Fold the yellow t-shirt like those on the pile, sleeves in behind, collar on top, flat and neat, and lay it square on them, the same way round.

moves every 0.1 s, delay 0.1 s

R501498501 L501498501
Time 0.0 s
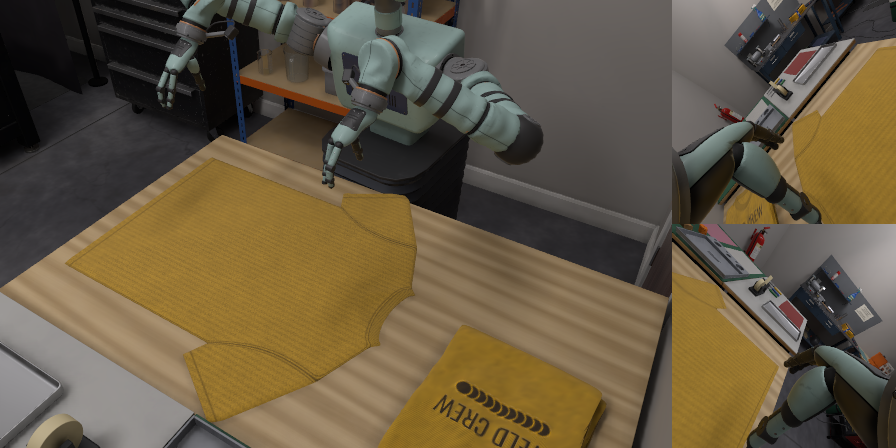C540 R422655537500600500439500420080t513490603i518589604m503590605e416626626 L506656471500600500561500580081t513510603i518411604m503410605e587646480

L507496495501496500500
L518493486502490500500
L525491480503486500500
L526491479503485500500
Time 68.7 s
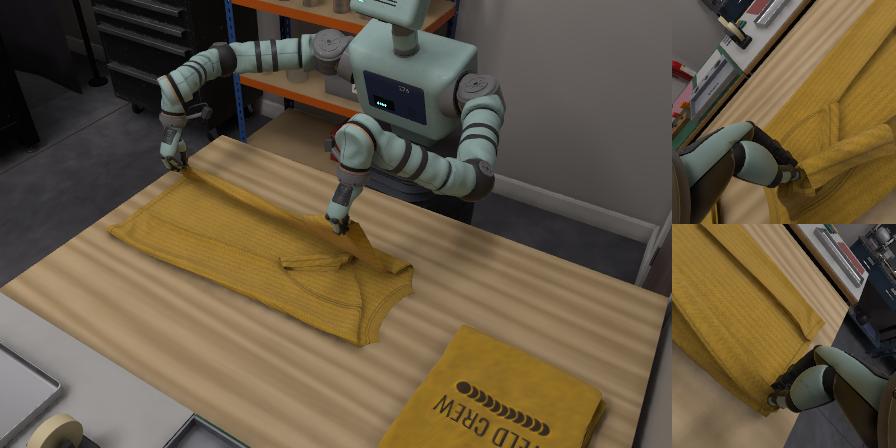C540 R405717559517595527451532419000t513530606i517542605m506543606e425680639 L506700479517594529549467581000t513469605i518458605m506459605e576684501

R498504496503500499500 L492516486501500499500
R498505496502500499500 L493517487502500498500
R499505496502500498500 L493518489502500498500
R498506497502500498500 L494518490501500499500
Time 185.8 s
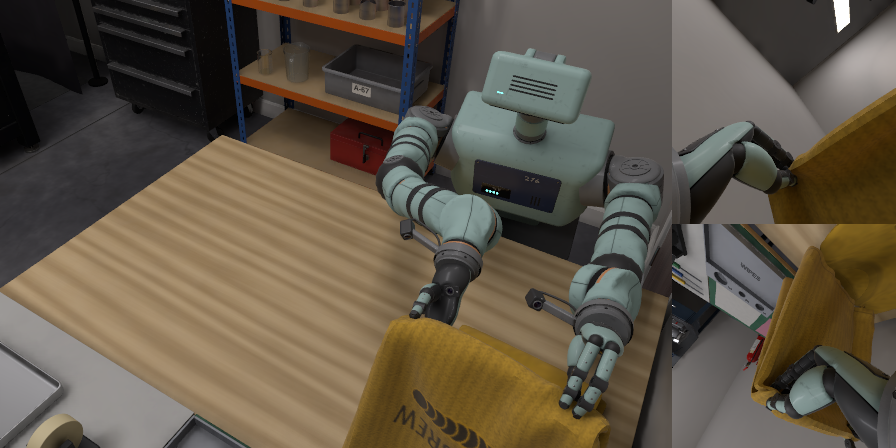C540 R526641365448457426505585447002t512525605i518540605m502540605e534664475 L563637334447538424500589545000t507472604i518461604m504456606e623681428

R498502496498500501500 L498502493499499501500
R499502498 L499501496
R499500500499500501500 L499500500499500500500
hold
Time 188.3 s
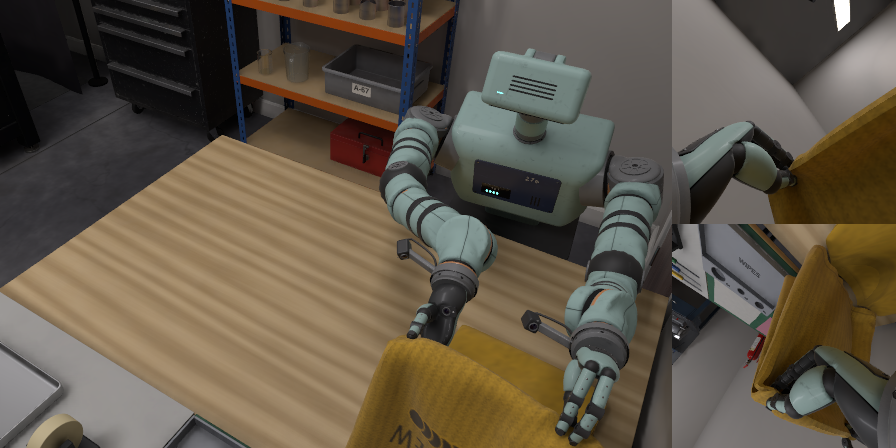C540 R526646362450455426504584446002t512525605i518540605m502540605e535667474 L562642331448538424500589545000t507472604i518461604m504456607e623681428

R506505509505500496500 L508507509506500495500
R507505510505500496500 L508506510507500494500
R507504510506500495500 L507505511507501494500
R506503511506500495500 L507504512508501494500
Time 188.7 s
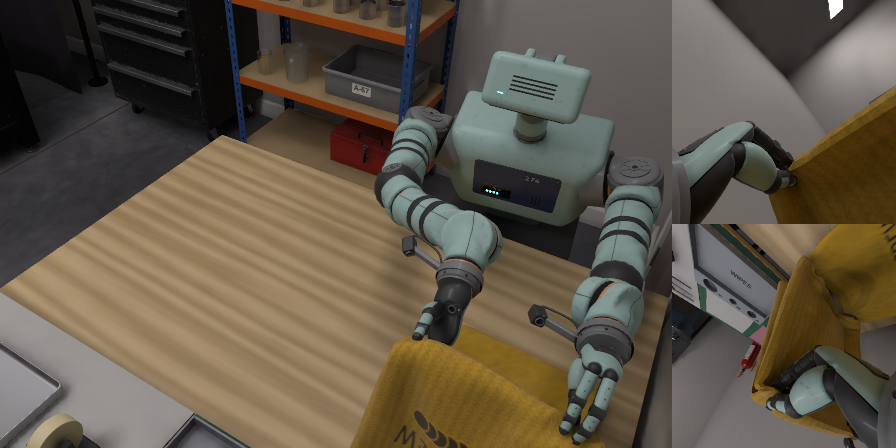C540 R528650364448463423509587452002t512525605i518540605m502540605e532668474 L565646334451548428505585553000t507472604i518462604m504456606e624686427

R507503512506500496500i496479488 L508505512509500494500
R507504512505500496500 L507506512509500493500i497519489
R507505512505500496500 L507506511509500493500
R506506512505500496500 L507506512509500493500
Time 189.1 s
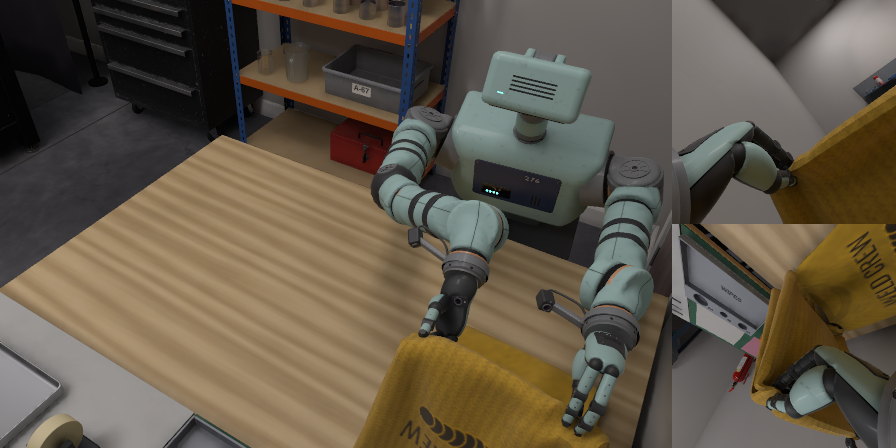C540 R531653368446474420514591460002t512526605i518540605m502541605e531669475 L568650339455561435513576563000t507472604i518462604m504456606e624688427

R506507512504500497500 L507507513510500493500m501514493
R507507513504500497500 L507509513510500492500t509466484
R507507513505500496500 L507510513510500492500
R507509513505500496500 L508510513510500492500
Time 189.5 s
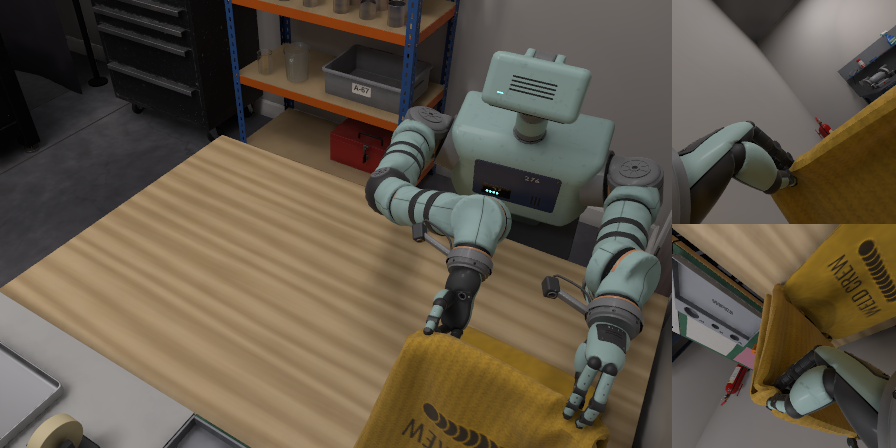C540 R534657373445482419519592467002t512526605i518540605m502541605e528671475 L571654344462575445520564574000t507472605i518462604m503457606e623688428

R507509513505500496500 L507510513510500492500m502514492
R507509513505501496500 L507511513509500493500
R506510512505501497500 L507511513508499494500
R507510512504500497500 L508512513507499494500
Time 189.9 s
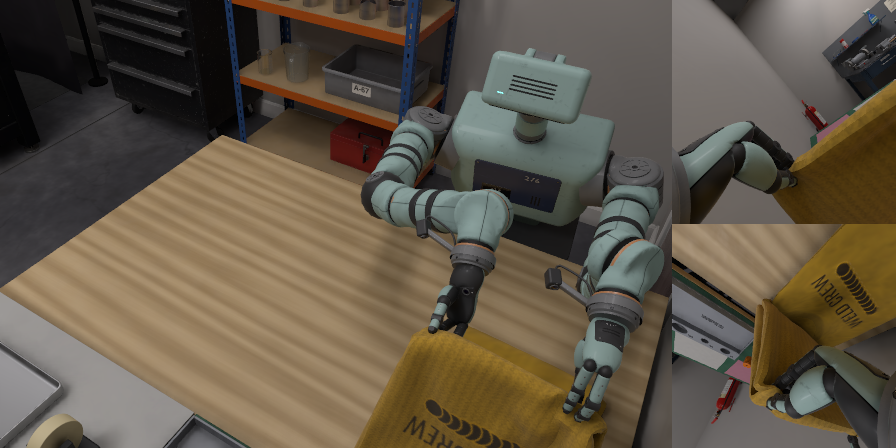C540 R537662378444492418524594474002t512526605i518540605m502541605e527674475 L574660349470586458526550583000t507472605i518462604m504457607e621688429

R507510513504500496500 L507512513507500495500
R506509512505500496500 L507511512507500495500
R503504508 L504506508
hold
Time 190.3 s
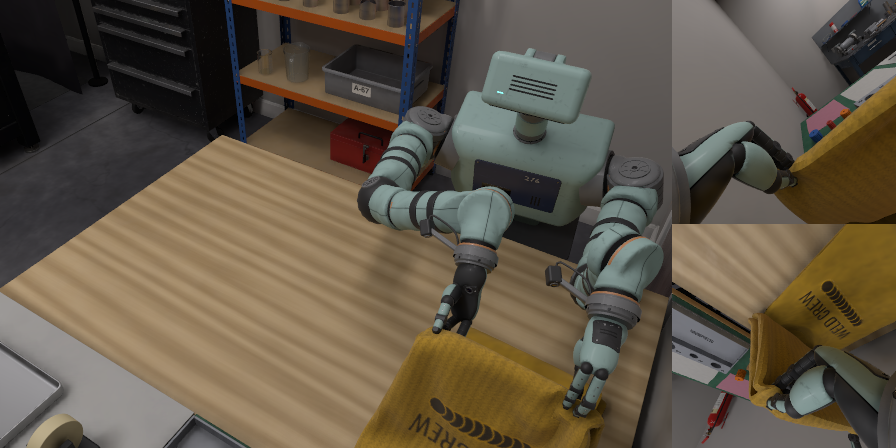C540 R539667383444501417529594481002t512526605i518540605m502541605e525677476 L578666354477592467529539588000t507472605i518463604m504457607e619691431

L501498502
hold
R501499502
hold
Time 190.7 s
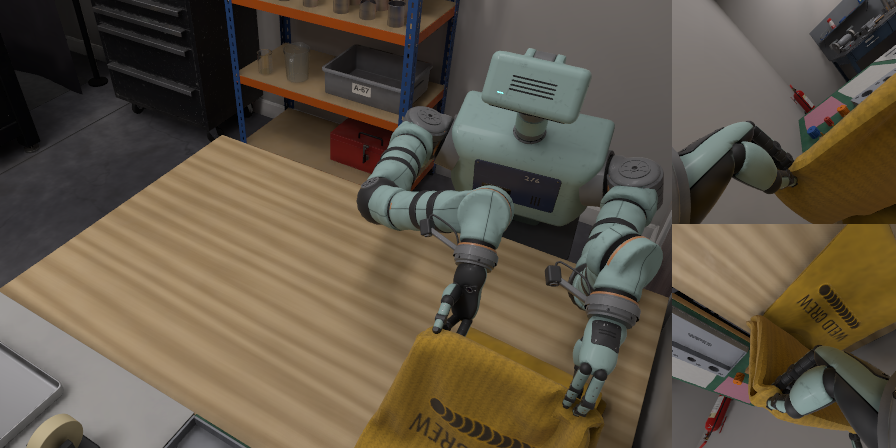C540 R539668384444501417529594482002t512526605i518540605m502541605e525677476 L578667355478592468529538588000t507472605i518463604m504457607e618691431

L500498501
L499497500
L499497500
hold
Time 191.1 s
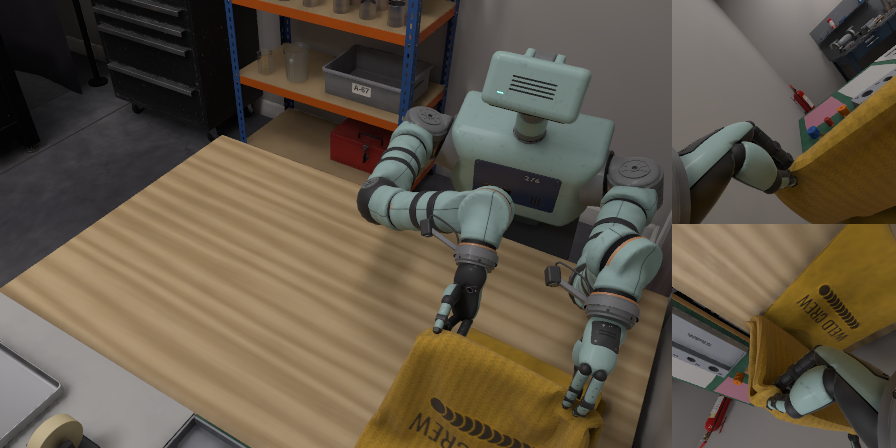C540 R540668384444501417529594482002t512526605i518540605m502541605e525677476 L577667355478592468529538588000t507472605i518463604m504457607e618691431

hold
hold
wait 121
R503503505502500498500 L504504506503501498500
R506507509505501497500 L508510511506501496500
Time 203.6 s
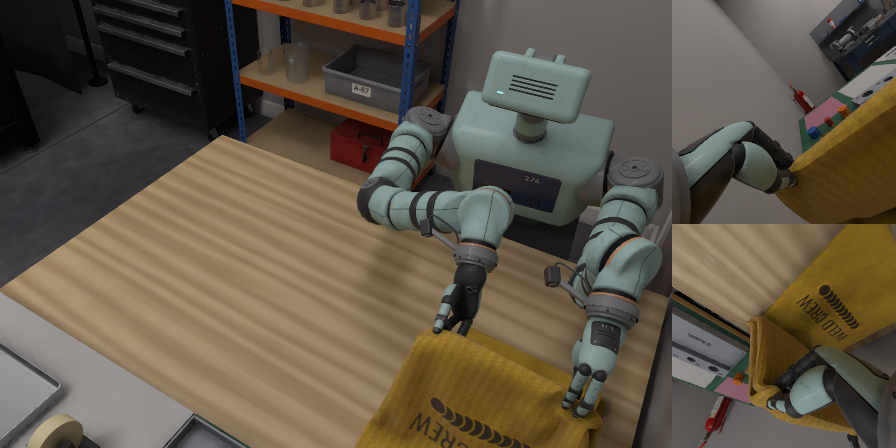C540 R540668384444501417529594482002t512526605i518541605m502541605e525677476 L577667354478592468529538588000t507472605i518463604m504457607e618690431

R507509511505501497500 L508511513507500495500
R507509511505500497500 L508510513507500495500
R507510511505500496500 L509510512507500494500
R508510511505500496500 L508510512506500495500
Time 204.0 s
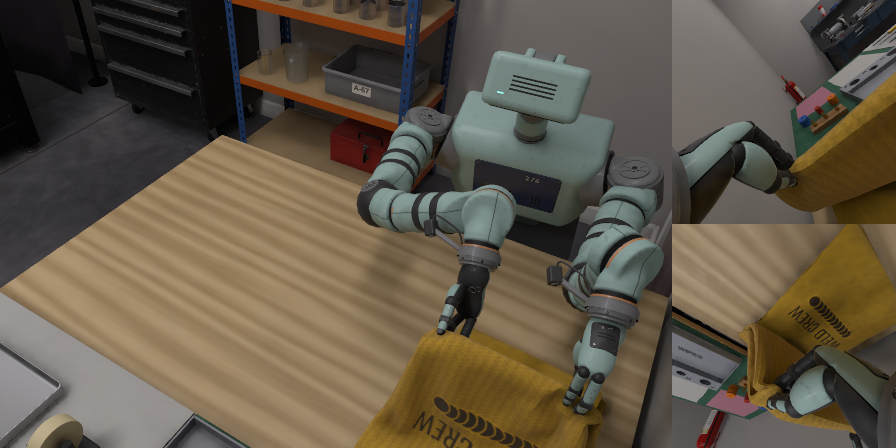C540 R542673387443510418533594489002t512526605i518541605m502541605e525679476 L581672359483596477532527591000t507472605i518463604m504457607e616693432

R508510511504500496500 L508510513504500497500e500509502
R507510511504500497500 L509510513502500498500
R507510511505500497500 L509510513
R507510511504500497500m503490494 L509511513
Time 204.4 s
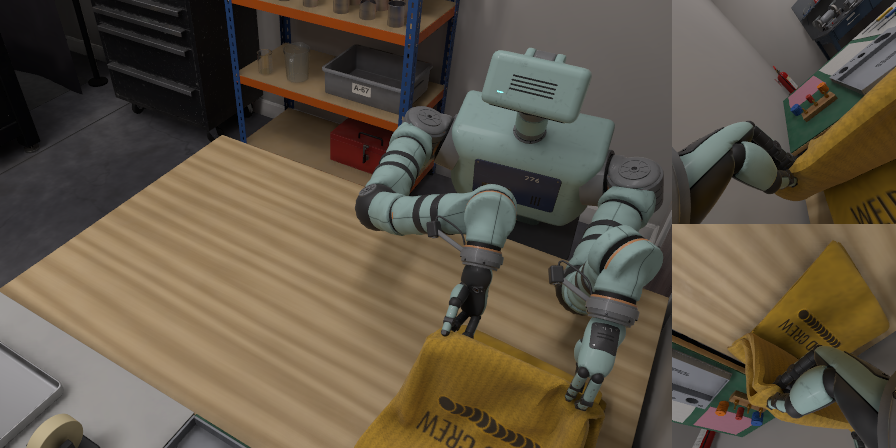C540 R545678392444518419538592495002t512527605i518541605m502541605e524682476 L584678365488598483533520592000t507472605i518463604m504457606e615697434

R507510511503500497500 L509511512
R507510511503500498500 L509510512
R508510511503500498500 L509510513
R507509511503501498500 L509509512
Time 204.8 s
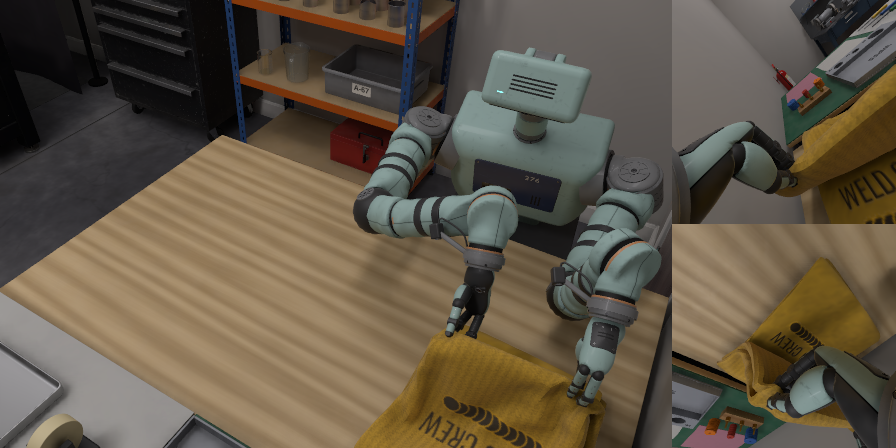C540 R548684396445525420541591500002t512527605i518541605m502541605e523684476 L588684370488598483533520592000t507472605i518463604m504457606e613705438

R504505507 L505505508
L502501503
hold
hold
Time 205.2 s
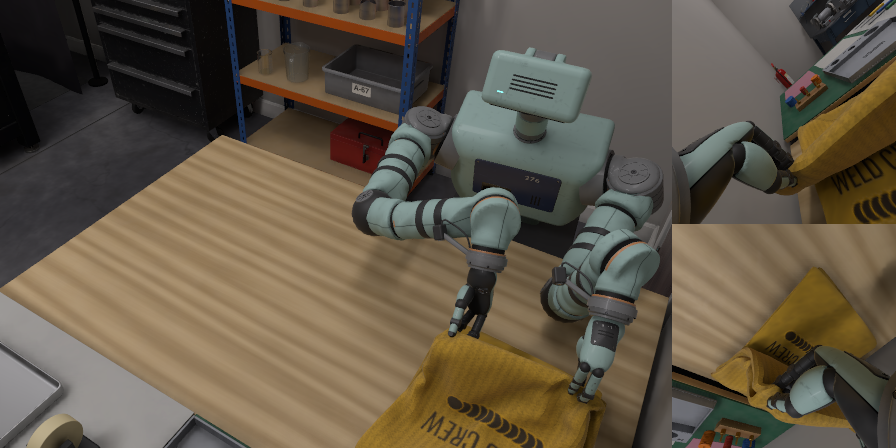C540 R550687399445528421543590502002t512527605i518541605m502541605e523686477 L590687373488598483533519592000t507472605i518463604m504457606e613709440

R501498502
hold
hold
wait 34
R500498500 L500498500 B499499500
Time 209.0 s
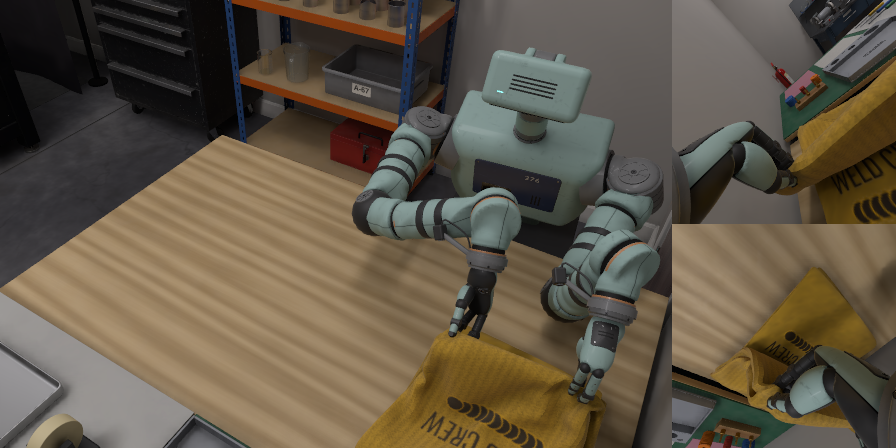C540 R550687399445528421543590502002t512527605i518541605m502541605e523686477 L590687373489598484533519593000t507472605i518463604m504457606e613708440

R500498498 L500498498 B497498501
R500498497 L500497497 B495497502
R500498496 L500497495500501500500 B494495502
R499498494 L499497492 B492494502
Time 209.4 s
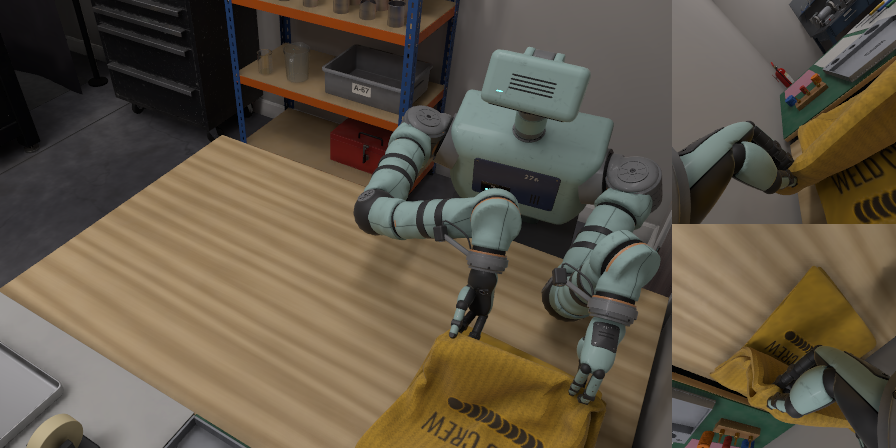C540 R551687398445528421543590502002t512527605i518541605m502541605e524685477 L590687373489598484533519593000t507472605i518463604m504457606e613708441

R498498492 L498498491 B491493502
R499498491500501500500 L499498490 B489492503
R499498489 L499498488500501500500 B488491503
R500498489 L499497488 B488491503
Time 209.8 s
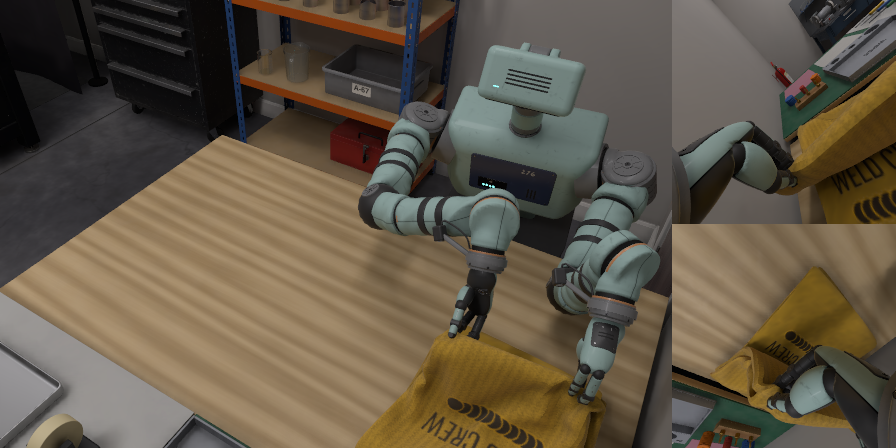C540 R550687398445528421543590503002t512527605i518541605m502541605e526684480 L590687372489598484533518593000t507472605i518463604m504457606e616706443

R499498490 L498497489 B488491504
R498499489500501500500 L498499488 B488491504
R499498489 L499498488499501500500 B489491503
R499498491 L499497489 B490492503
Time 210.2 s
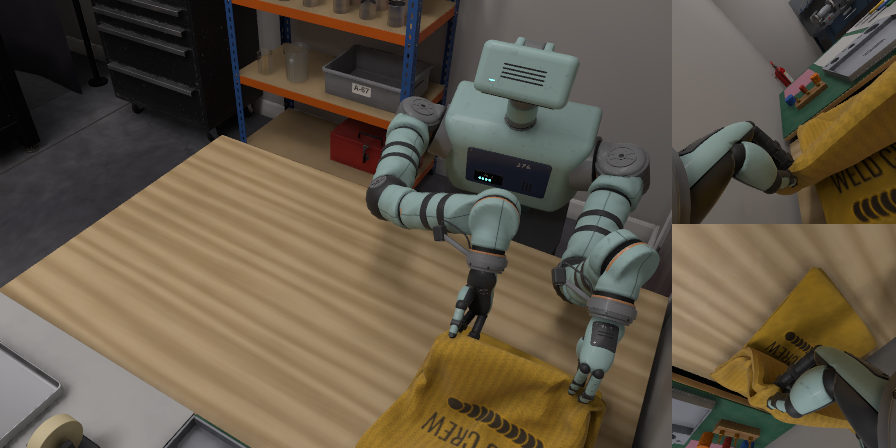C540 R550687398445529421543590503002t512527605i518541605m502541605e530682485 L590687373489598484532518593000t507472605i518463604m504457606e619703446

R499499492 L499498491500501501500 B490493503
R500498493499501500500 L500498492 B491494502
R500497495 L500498494 B493495502
R500498497 L499498496 B495496501
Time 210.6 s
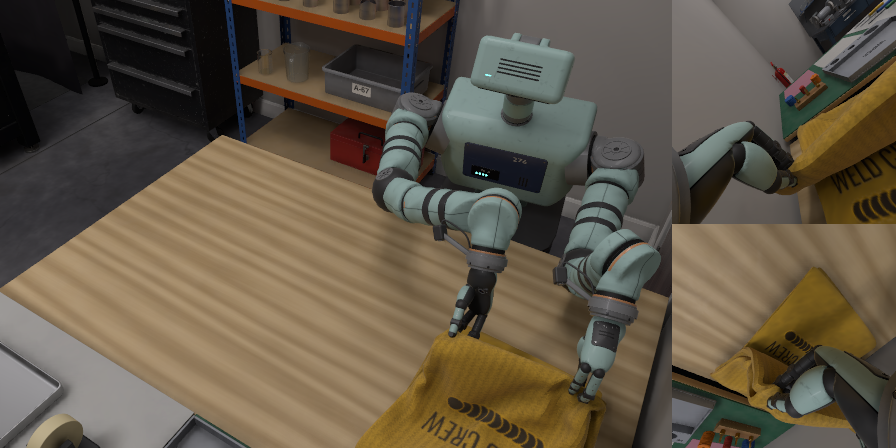C540 R550687399445528421543590502002t512527605i518541605m502541605e533680488 L590686373488598484533519593000t507472605i518463604m504457606e621700449

R500499498 L500499498 B497497501
L500499500
hold
hold
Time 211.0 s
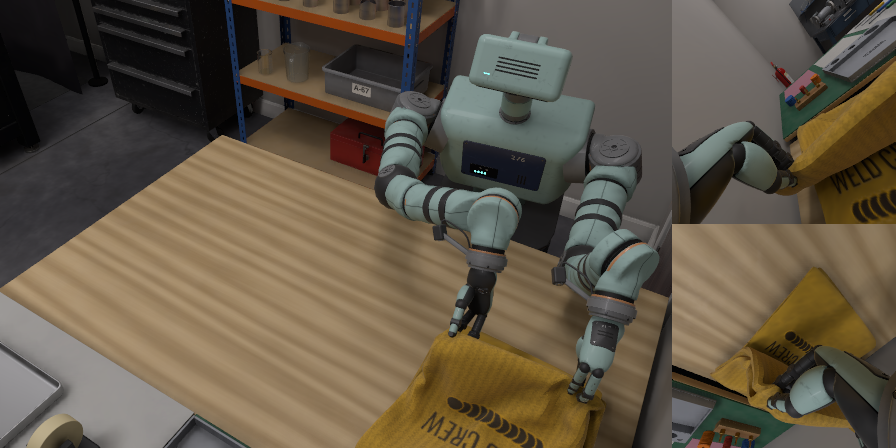C540 R550687399445528421543590502002t512527605i518541605m502541605e534679489 L590687373489598484532519593000t507472605i518463604m504457606e622699450

L501497502
hold
hold
hold
hold
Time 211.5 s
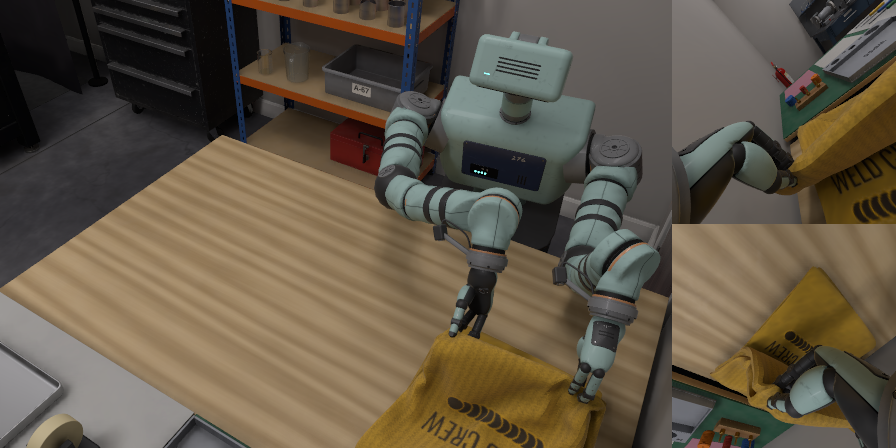C540 R550687399445528421543590502002t512527605i518541605m502541605e534679489 L590687373488598484532519593000t507472605i518463604m504457606e622699450

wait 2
R500499502 L500499502
hold
R500500502e503497502 Le505496501
Re504493504 L500499501e507493503
Re505491506 L501499502e508491505
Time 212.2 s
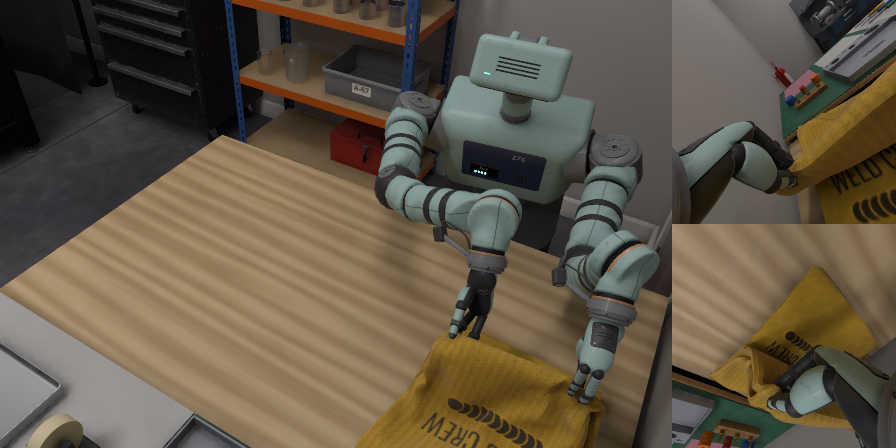C540 R550687398445528421543590502002t512527605i518541605m502541605e534679490 L590687373489598484532519593000t507472605i518463604m504457606e622698451

Re506491506 Le509490506
Re507488507 Le510487506
Re508487507 Le510486507
R500501502e510486507 Le510484507
